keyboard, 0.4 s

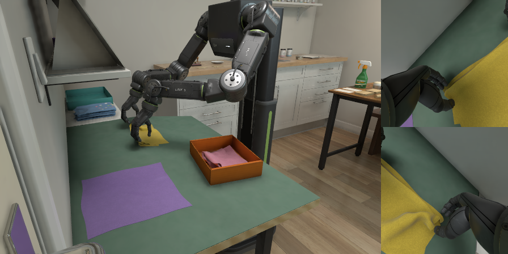R -285 395 1095, 16 98 8, -90 18 -41, 31, tips 13 18 104, 17 62 105, 3 61 105, -11 62 102, -23 63 92. L -197 394 901, 16 98 7, 89 -18 41, 31, tips 12 -17 104, 17 -61 105, 3 -61 105, -10 -61 103, -23 -63 92. Base. Camera 435, 0 37 93, 100 1 0

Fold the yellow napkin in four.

R> d21 r16 w10 k2 j5 L> d22 r15 w10 k2 j5
